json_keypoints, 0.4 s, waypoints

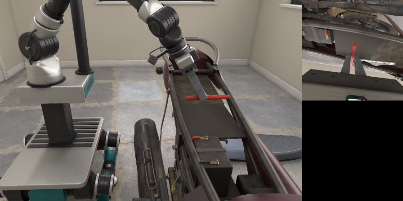R 274 615 822, 0 50 -87, -100 -2 -1, 14. Camera 988 416 1145, -90 3 -43, 4 100 0
{"arm": {"points": [273.9, 555.2, 925.8, 290.8, 615.1, 821.9, 257.0, 614.6, 821.6]}}

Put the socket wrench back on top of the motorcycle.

{"arm": {"points": [269.1, 570.0, 881.8, 278.8, 626.8, 776.1, 258.7, 626.8, 776.1]}}
